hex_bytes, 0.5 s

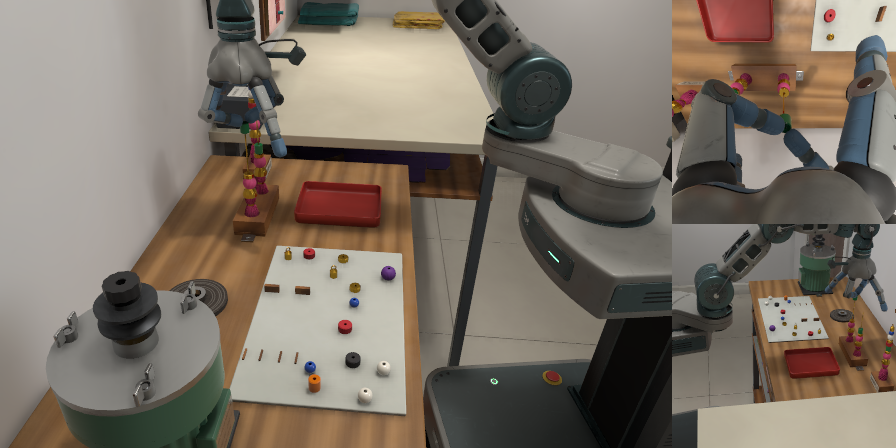R -155 356 871, 0 100 -1, -77 0 -64, 7, tips 0 -13 127, 107 0 151, 0 13 127, -107 0 150. Base. Camera 555, 1 53 85, 100 -1 0

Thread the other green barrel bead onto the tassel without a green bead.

7F87FDA53800800800F9C800800800800800800800800800800800800800800800
